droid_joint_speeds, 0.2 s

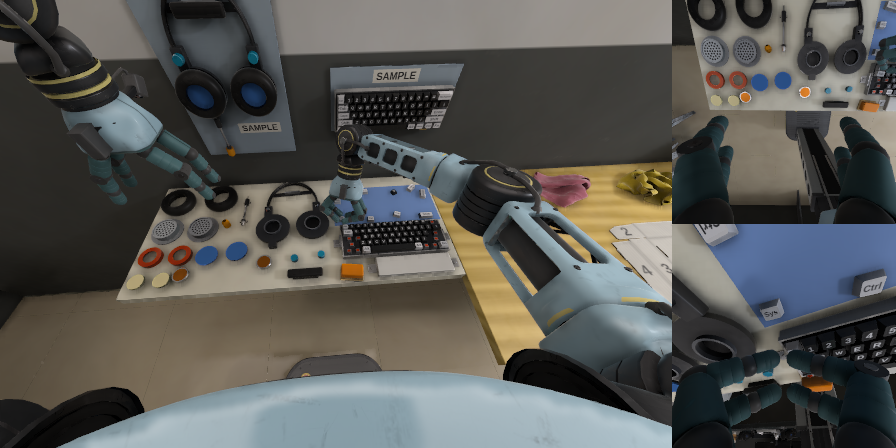R joints 75 13 -86 56 -79 94 -26, 484 -48 46, -41 16 -90, -36 -93 0, 5, tips 19 -11 109, 19 10 109, -19 10 109, -19 -10 109. L joints 122 61 -95 114 -66 105 -35, 395 241 302, 0 0 -100, 0 -100 0, 112, tips 19 66 131, 19 -66 131, -19 -66 131, -19 66 131. Torso joints 717. Camera 125 -4 557, 57 -5 -82, -8 -100 0

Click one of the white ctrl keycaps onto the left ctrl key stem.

[-0.01, 0.07, 0.10, -0.07, -0.06, -0.67, 1.48, 0.89, 0.000, -0.006, 0.000, 0.000, 0.006, 0.000, 0.000, 0.012, 0.001, 0.000, -0.008, -0.001, 0.00, 0.01, 0.00, 0.01, 0.00, 0.00, 0.00, 0.00, 0.000, 0.000, 0.000, 0.000, 0.000, 0.000, 0.000, 0.000, 0.000, 0.000, 0.000, 0.000, 0.000]
